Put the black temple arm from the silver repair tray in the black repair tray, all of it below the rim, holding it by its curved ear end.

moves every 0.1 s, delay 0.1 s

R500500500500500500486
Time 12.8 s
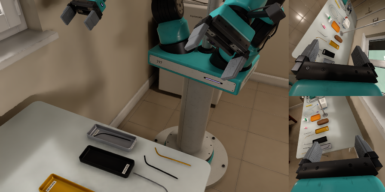C538 R437573447456546423414502551094 L528560361449549429422439514094

R505506493501501499500
R512514483502504498475
R518524475504506496500
R522532471505508495479
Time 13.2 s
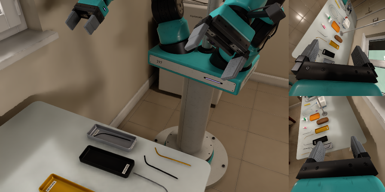C538 R440577442454549426416503554069 L528560361449549429422439514094

R524537471505508495500
R525539472504508495481
R524542473505509494500
R523543475505509494481
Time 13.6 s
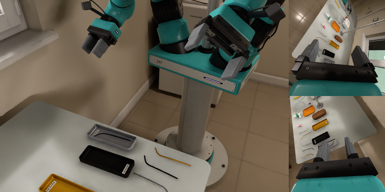C538 R451593430449558436424505565040 L528560361449549429422439514094

R522544476505508494500
R521546477505508495500
R518546477505508495500
R516547477505508494500
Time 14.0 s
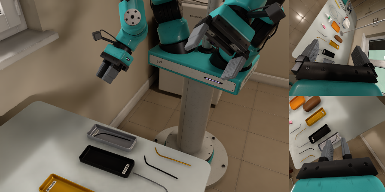C538 R460613419447566448434505575025 L528560361449549429422439514094

R512547479504509494500
R508549479504509495500
R501542482504507496500
R495533487503505496500
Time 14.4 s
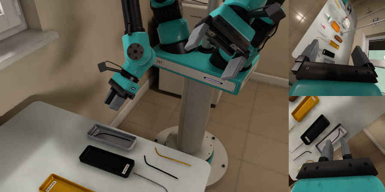C538 R464634410446574460444505583025 L528560361449549429422439514094

R494519493502503497500
R497509496
hold
hold
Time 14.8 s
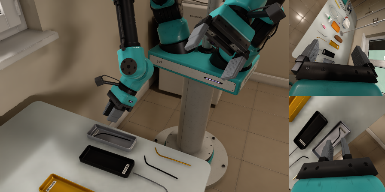C538 R462641407447577464448504585025 L528560361449549429422439514094

R499500500500500500488
R492503497
R484506493
R479510491500501500500
